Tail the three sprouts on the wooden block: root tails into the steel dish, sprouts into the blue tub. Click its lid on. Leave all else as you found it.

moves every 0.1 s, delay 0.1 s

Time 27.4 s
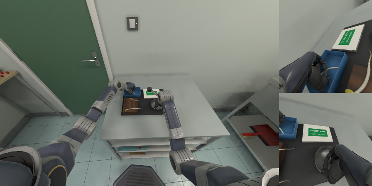C546 R530646355471595495550520584000t517538606i519551608m507543569r490541561l479540556e547629267 L484648395512598515443519420000t518462607i519448607m507455563r490457556l478458551e432611297

R500498499t500501500 L500497499t500499500i500501499
R500494499t500499500i500501500 L500494499t500501500i500499500
R501489499t500498500i500502500 L500489499t500502500i499498500
R504482500499497499500t500496500i500504500 L500481497500499500500t500504500i500496500
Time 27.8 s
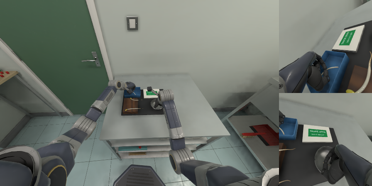C546 R530644355471595495550520584000t517538606i519551608m507543569r490541561l479540556e547628268 L484647395512598514443519420000t518462607i519447607m507455563r490457556l478458551e432611297

R509476501496494499500t500493500i499510500m500500502r500500502l500500501 L500475492499497499500t500506500i499492500m500501504r500501502l500501502
R515476503493490499500t500496500l500500502 L501478480497493498500t500504500m500501506r500502506l500501503
R518480503490487499500i499506500m500500504r500499503 L503486467495488497500m500500506r500501505l500501503
R515486502492490500500m500500504r500500502l500500502 L504494456493484495500m500500506r500501503l501501505
